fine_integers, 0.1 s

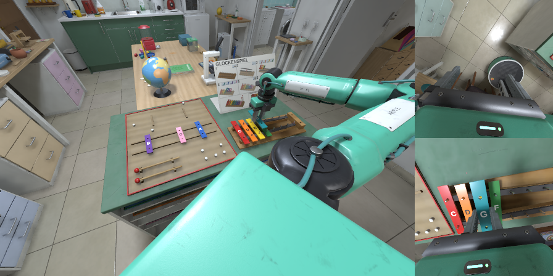R 310 -642 101, 1 0 -100, -47 -88 0, 27. L 442 446 319, 0 0 -100, 0 -100 0, 110. Base. Head -46 48. Camera 107 -57 579, 46 -48 -75, -72 -69 0
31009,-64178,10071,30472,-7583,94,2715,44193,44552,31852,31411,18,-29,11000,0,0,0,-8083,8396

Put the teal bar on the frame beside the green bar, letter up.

28052,-68004,9944,30474,-7667,87,48,44172,44538,31875,31412,17,-13,11000,1,3,0,-8077,8396
